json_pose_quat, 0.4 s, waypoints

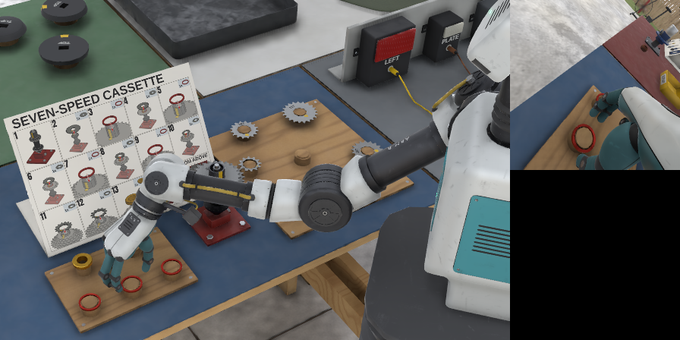R 613 -41 48, 1 1 -100, 53 85 2, 56, tips 15 12 124, 24 82 125, 6 82 125, -9 40 66, -21 39 60. Base. Camera 120 1005 1296, 18 -74 -65, -97 -26 3
{"arm": {"position": [0.613, -0.041, 0.048], "rotation": [0.006, 0.274, 0.962, 0.007], "gripper": 0.056, "thumb": [0.015, 0.012, 0.124], "index": [0.024, 0.082, 0.125], "middle": [0.006, 0.082, 0.125], "ring": [-0.009, 0.040, 0.066], "little": [-0.021, 0.039, 0.060]}, "base": [0.000, 0.000, 0.000]}

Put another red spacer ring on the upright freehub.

{"arm": {"position": [0.613, -0.041, 0.027], "rotation": [0.004, 0.274, 0.962, 0.007], "thumb": [0.015, 0.011, 0.124], "index": [0.024, 0.083, 0.126], "middle": [0.006, 0.083, 0.125], "little": [-0.021, 0.039, 0.059]}}
